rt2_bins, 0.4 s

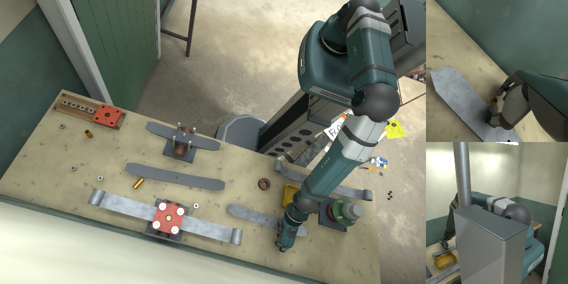R 0 661 2, 0 0 -100, -7 100 0, 13, tips 17 27 106, 17 66 108, 6 44 70. Base. Camera 442 742 866, -9 -41 -91, -95 -24 21

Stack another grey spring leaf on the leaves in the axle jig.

0 128 128 131 128 128 128 215 128 128 128 128 128 128 128 128 130 128 128 128
